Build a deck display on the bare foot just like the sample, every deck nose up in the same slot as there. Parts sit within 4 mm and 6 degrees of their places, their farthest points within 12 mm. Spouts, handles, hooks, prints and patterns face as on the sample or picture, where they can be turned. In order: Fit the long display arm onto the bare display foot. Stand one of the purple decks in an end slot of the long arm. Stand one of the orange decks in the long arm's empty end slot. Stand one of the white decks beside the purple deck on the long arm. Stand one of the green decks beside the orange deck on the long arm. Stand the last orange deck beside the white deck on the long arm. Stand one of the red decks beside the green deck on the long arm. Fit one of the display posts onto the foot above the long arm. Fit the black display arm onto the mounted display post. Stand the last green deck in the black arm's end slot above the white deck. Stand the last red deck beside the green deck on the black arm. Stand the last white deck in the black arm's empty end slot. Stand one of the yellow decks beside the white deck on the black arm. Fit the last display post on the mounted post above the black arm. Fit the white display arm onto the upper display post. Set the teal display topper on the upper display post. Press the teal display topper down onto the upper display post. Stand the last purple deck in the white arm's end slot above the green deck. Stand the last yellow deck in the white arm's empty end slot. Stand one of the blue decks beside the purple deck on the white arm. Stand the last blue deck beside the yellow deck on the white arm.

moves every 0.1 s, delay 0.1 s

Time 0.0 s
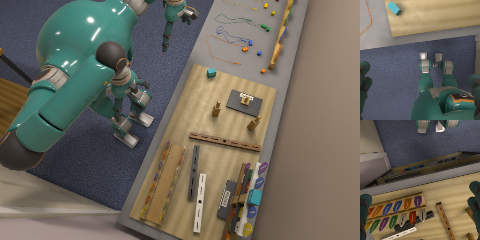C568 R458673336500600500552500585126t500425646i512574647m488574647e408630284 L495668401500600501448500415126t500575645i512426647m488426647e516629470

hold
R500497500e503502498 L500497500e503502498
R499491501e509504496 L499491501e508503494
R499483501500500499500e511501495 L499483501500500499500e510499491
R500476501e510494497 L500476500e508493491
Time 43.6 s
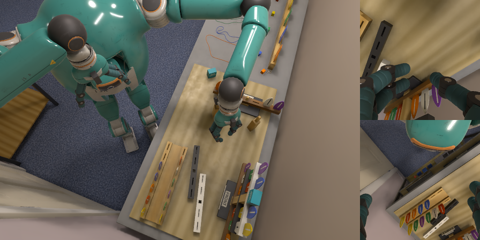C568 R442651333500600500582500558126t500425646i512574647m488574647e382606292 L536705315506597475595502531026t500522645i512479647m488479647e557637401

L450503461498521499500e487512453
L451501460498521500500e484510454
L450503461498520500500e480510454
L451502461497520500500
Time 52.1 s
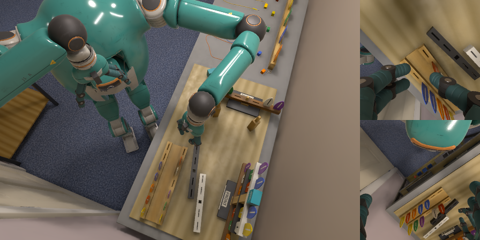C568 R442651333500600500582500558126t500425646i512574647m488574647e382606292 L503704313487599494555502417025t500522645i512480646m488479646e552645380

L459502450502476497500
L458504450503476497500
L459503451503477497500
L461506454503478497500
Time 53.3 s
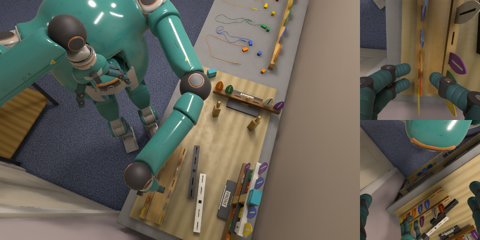C568 R442651333500600500582500558126t500425646i512574647m488574647e382606292 L471715273500600500595500467025t500522645i512480646m488479646e510651337

L501511500t500496500i500504500m500505500
L501521500i500504500
L500525500t500496500i500504500m500505500
L500523500t500496500i500504500m500505500
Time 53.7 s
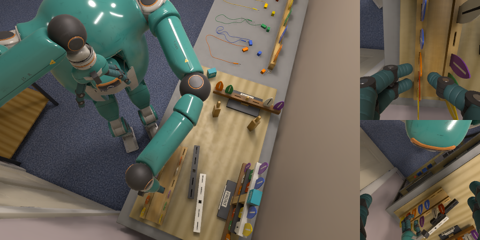C568 R442651333500600500582500558126t500425646i512574647m488574647e382606292 L471720273500600500595500467018t500518645i512483646m488483646e510654337

L500517501t500496500i500504500m500505500
L500511500t500496500i500504500m500505500
Lt500496500i500504500m500505500
L500501500t500496500i500504500m500505500
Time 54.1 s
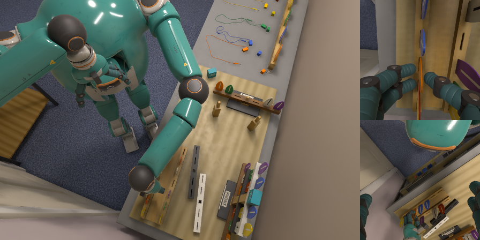C568 R442651333500600500582500558126t500425646i512574647m488574647e382606292 L471728273500600500595500467009t500514645i512487646m488488647e509658337

Lt500496500i500504500m500505500
Lt500496500i500504500m500505500
Lt500496500i500505500
L500499500t500500499i500501500m500502499
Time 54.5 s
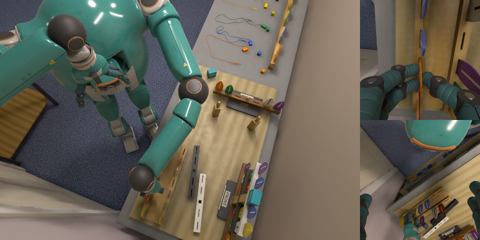C568 R442651333500600500582500558126t500425646i512574647m488574647e382606292 L471728273500600500595500467000t500509645i512492646m488493647e509658337

L500490500t500496497i500503498m500505497
L502479500500499500500t500490495i500506497m500508496
L512468501500496500500t500487494i500508496m500510495
L523462503501492500500m500509496
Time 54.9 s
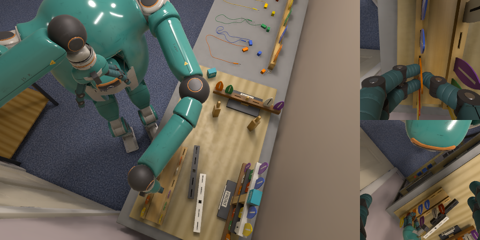C568 R442651333500600500582500558126t500425646i512574647m488574647e382606292 L471723273500600500595500468000t500509645i512493646m488495646e510655337

L537462509501487501500t500489495
L547467516500483501500
L552475524500481501500
L552482530501481501500
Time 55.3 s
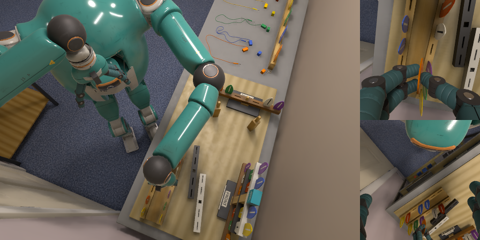C568 R442651333500600500582500558126t500425646i512574647m488574647e382606292 L486707277499600500599501486000t500508644i512493646m488495646e522647343

L552489534501481501500
L551494537500481501500
L549498540500481501500
L547501542501481500500
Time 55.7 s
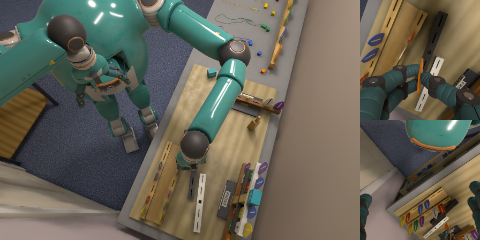C568 R442651333500600500582500558126t500425646i512574647m488574647e382606292 L509702292498600499599503516000t500508644i512493646m488495646e541644361

L546503543501481500500
L546504543500482501500
L545504543500482501500
L545505544500481501500
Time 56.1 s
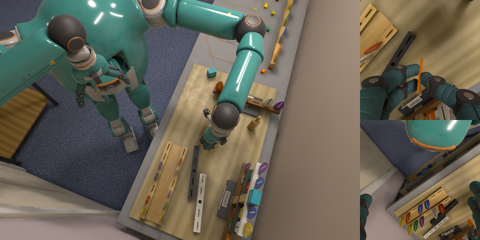C568 R442651333500600500582500558126t500425646i512574647m488574647e382606292 L530703311497600498590503543000t500508644i512493646m488495646e554642384

L545506544500481500500
L544506544500482500500
L544506544500482501500
L544507544500482501500
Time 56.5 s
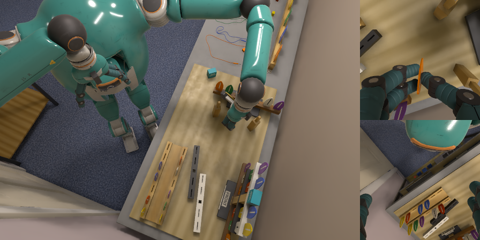C568 R442651333500600500582500558126t500425646i512574647m488574647e382606292 L549705331497600497574504567000t500508644i512493646m488495646e558638407

L545507544500482500500
L544507545499482500500
L543508544499483500500
L540510540499484500500
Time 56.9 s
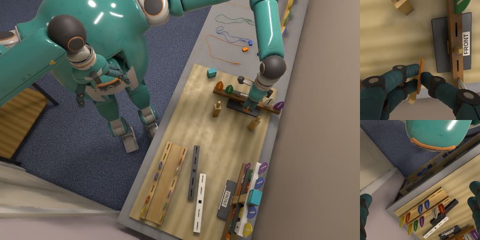C568 R442651333500600500582500558126t500425646i512574647m488574647e382606292 L568708352497600495553506585000t500508644i512493646m488495646e555631426

L528514528500488501500
L516517515500493500500
L507512505
hold
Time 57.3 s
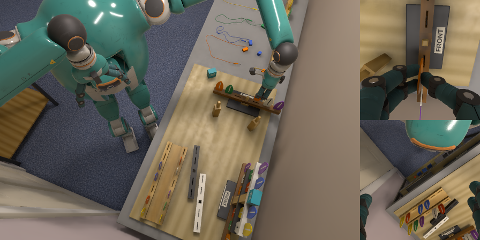C568 R442651333500600500582500558126t500425646i512574647m488574647e382606292 L581714365497600494536506593000t500508644i512493646m488495646e553629432

L499500500500500500500
hold
hold
L500501500500502500500
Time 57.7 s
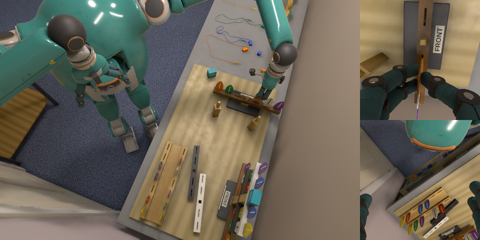C568 R442651333500600500582500558126t500425646i512574647m488574647e382606292 L581715365498600494536507593000t500508644i512493646m488495646e553629432

L500501499499504501500
L501502499498504501500
L501502499499504501500
L500503500
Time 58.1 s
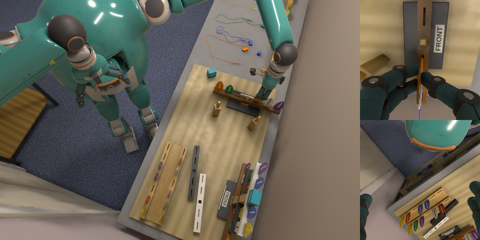C568 R442651333500600500582500558126t500425646i512574647m488574647e382606292 L582716365497600493540508591000t500508644i512493646m488495646e553629432

L499505500
L500506500
L500506500
L500505500
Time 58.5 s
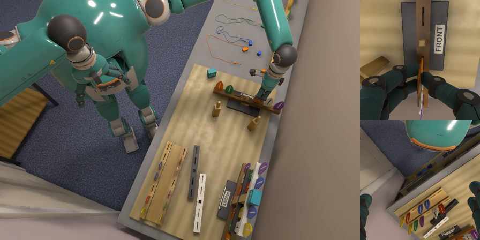C568 R442651333500600500582500558126t500425646i512574647m488574647e382606292 L581718365496600493541508591000t500508644i512493646m488495646e554630432

L500505500
L500506500
L500505500
L500503500
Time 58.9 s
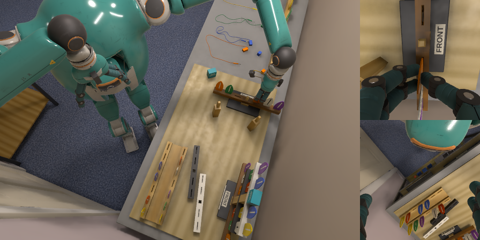C568 R442651333500600500582500558126t500425646i512574647m488574647e382606292 L581720365496600493541508591000t500508644i512493646m488495646e554631431

hold
hold
hold
L500501500t500495498i500505498m500505498
Lt500501500i500501500m500501500
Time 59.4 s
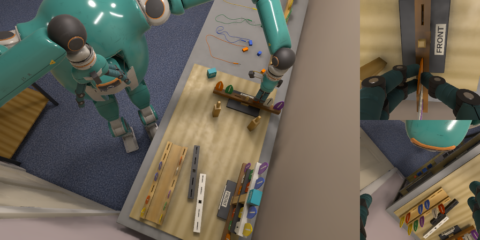C568 R442651333500600500582500558126t500425646i512574647m488574647e382606292 L581721365496600493541508591000t500508644i512493646m488494646e554631431

L500501500t500501500i500498500m500498500
L500499500t500502500i500497500m500497500
L500488500t500503500i500496500m500496500
L499475500t500508500i500492500m500490500
L496468498499502498500t500510500i500489500m500488500
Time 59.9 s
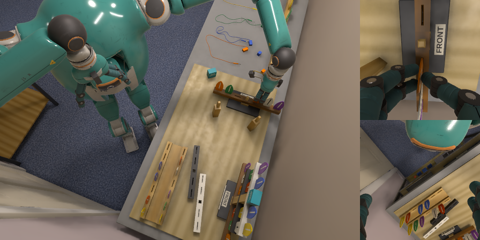C568 R442651333500600500582500558126t500425646i512574647m488574647e382606292 L582719365496600493541508591003t500511645i512490646m488492647e554631431

L491468494499505497500t500509500m500490500
L478477484499511496500
L464489474499517495500
L456496467498522495500
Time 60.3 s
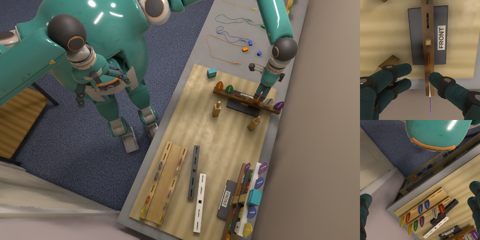C568 R442651333500600500582500558126t500425646i512574647m488574647e382606292 L577706361499600491550508586024t500521645i512480646m488480647e552626434

L453498464497524495500e506506480
L452499464497524495500e507508477
L452499464497524496500
L452501465498524497500
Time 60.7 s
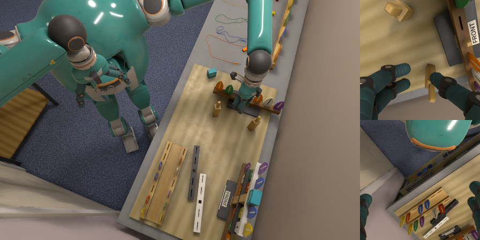C568 R442651333500600500582500558126t500425646i512574647m488574647e382606292 L557705345504599487577505564025t500522645i512479646m488479647e555629426

L452501464497524497500
L452500464496524497500
L452501464496524498500
L452501464495524498500e498513458
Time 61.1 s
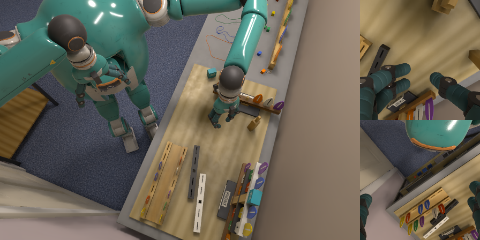C568 R442651333500600500582500558126t500425646i512574647m488574647e382606292 L535705329503598481595503531025t500522645i512479646m488479647e558637410

L453501464495524498500
L453502464495524499500
L454503465495523500500
L458506468494521500500
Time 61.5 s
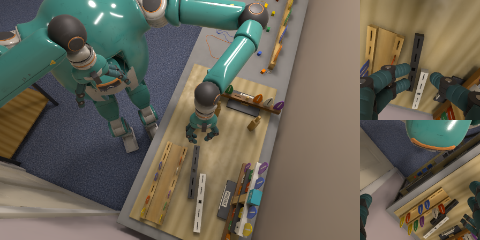C568 R442651333500600500582500558126t500425646i512574647m488574647e382606292 L514706312497597474600501494025t500522645i512479646m488479647e556643391

L464511473494518500500
L478519483495511500500e492513483
L492524493497504501500e497512495
L499517499
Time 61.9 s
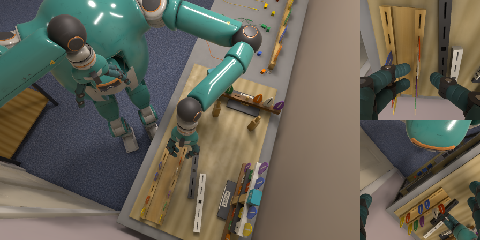C568 R442651333500600500582500558126t500425646i512574647m488574647e382606292 L499711300490594468595499468025t500522645i512479646m488479647e551650378

hold
hold
L500500500
L500502500t500497500i500503500m500504500
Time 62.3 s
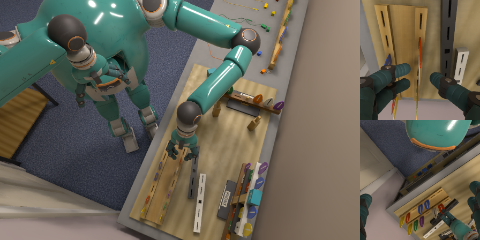C568 R442651333500600500582500558126t500425646i512574647m488574647e382606292 L499715300489594467595500468025t500522645i512479646m488479647e551652378

L499512500500501500500t500496500i500504500m500505500
L499522500i500504500m500505500
L499525500t500496500i500504500m500505500
L499522499i500504500m500505500
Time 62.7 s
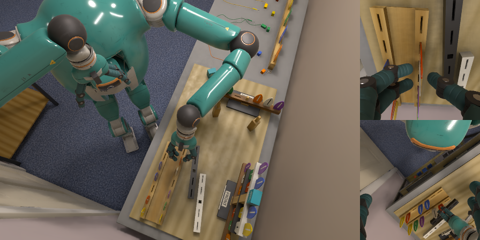C568 R442651333500600500582500558126t500425646i512574647m488574647e382606292 L498721300489594468594500467017t500518645i512483646m488484647e551655378

L500517499t500496501i500504501m500505500
L500511500t500496501i500504501m500505500
Lt500496500i500505500m500505500
L500501500t500495500i500506500m500505500
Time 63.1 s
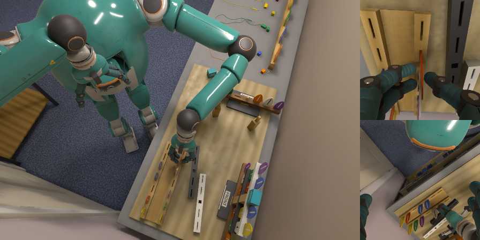C568 R442651333500600500582500558126t500425646i512574647m488574647e382606292 L498728300489594468594500467008t500514646i512487647m488490647e550659377

Lt500495500i500506500m500505500
Lt500495500i500506500m500504500
Li500502500m500501500
L500498500t500495498i500504498m500504498
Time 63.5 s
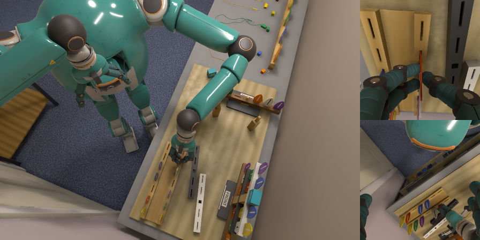C568 R442651333500600500582500558126t500425646i512574647m488574647e382606292 L498728300489594467594500467000t500509646i512493648m488494647e550660377

L500490500t500491495i500508496m500508496
L501481501500501500500t500487493i500510494m500511494
L507476507500505500500m500510495
L516477515501510501500i500510496m500511496e511479521
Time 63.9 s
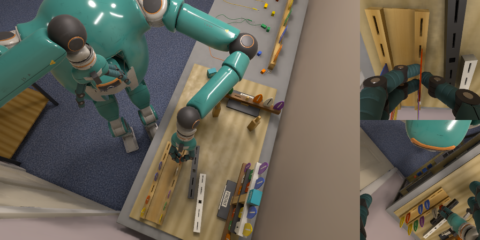C568 R442651333500600500582500558126t500425646i512574647m488574647e382606292 L498722301488594468594500465000t500508645i512494646m488495646e551657378

L529481525501518501500
L539487533501525501500m500511495
L543491538501528501500
L544492538500529501500
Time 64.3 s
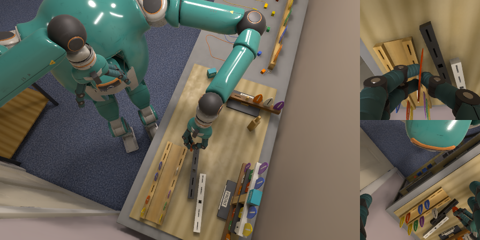C568 R442651333500600500582500558126t500425646i512574647m488574647e382606292 L512715313478594474580502439000t500508645i512494647m488495647e556649392

L544493538501529500500
L543494538501529500500
L542494538501529501500
L542495539501529500500
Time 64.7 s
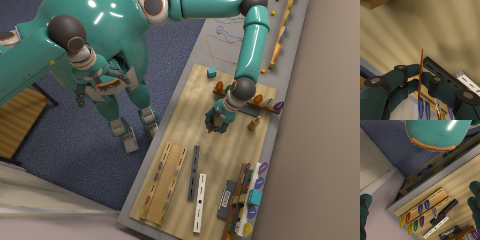C568 R442651333500600500582500558126t500425646i512574647m488574647e382606292 L531712331468594486547503412000t500508645i512494647m488495647e558642410

L541496540501529500500
L539497541501529500500
L537498543501529500500
L534499544501529499500
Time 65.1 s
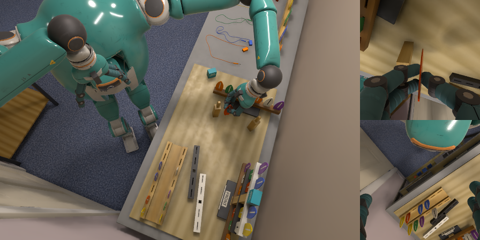C568 R442651333500600500582500558126t500425646i512574647m488574647e382606292 L548710349465594502506504400000t500508645i512494647m488495647e557638420

L531502544501528499500
L528505542501526499500
L519511530501518500500
L510515516501510500500
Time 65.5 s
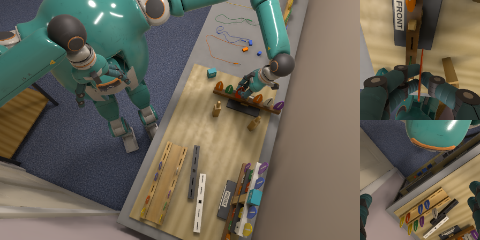C568 R442651333500600500582500558126t500425646i512574647m488574647e382606292 L561711369469594516467505406000t500508645i512494647m488495647e556634427

L504512506501505499500
hold
L500500500
hold
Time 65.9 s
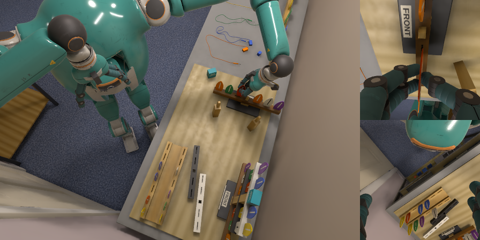C568 R442651333500600500582500558126t500425646i512574647m488574647e382606292 L563715371471594519461506408000t500508645i512494647m488495647e556635427

L500500500
L500502501500501501500
L500503502501502502500
L500504502
L500505500
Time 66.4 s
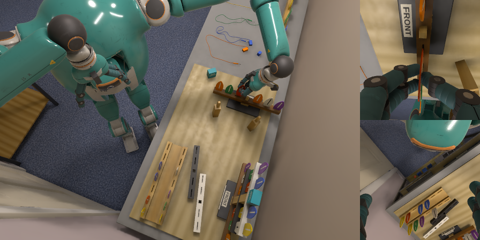C568 R442651333500600500582500558126t500425646i512574647m488574647e382606292 L563716372469593520459506409000t500508645i512494647m488495647e556636427

L499506500
L500505500
L500505500
L500506500
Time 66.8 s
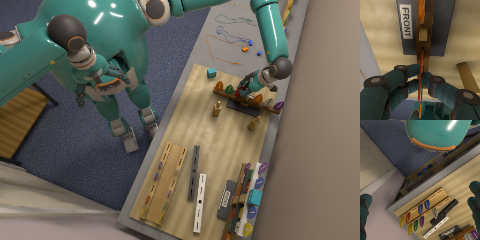C568 R442651333500600500582500558126t500425646i512574647m488574647e382606292 L563718372470593520459506409000t500508645i512494647m488495647e556637426

L500506500
L500505500
hold
hold
